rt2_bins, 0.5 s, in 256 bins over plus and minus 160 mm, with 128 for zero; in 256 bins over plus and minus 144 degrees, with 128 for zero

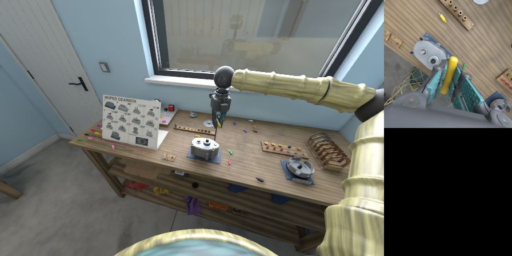R 658 -211 224, 1 0 -100, 4 -100 0, 14. Base. Camera 135 -11 618, 78 -10 -62, -13 -99 0

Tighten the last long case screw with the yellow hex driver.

0 128 128 128 129 128 79 255 128 128 128
